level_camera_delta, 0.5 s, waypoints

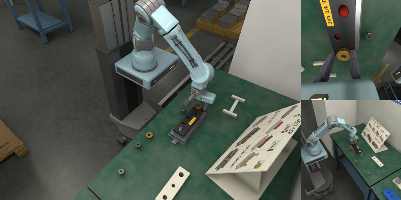R 201 735 680, 0 100 0, -88 0 47, 41. Base. Camera 1630, -2 72 70, 100 2 0

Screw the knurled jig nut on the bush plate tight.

R501501494501461499460 B500500500
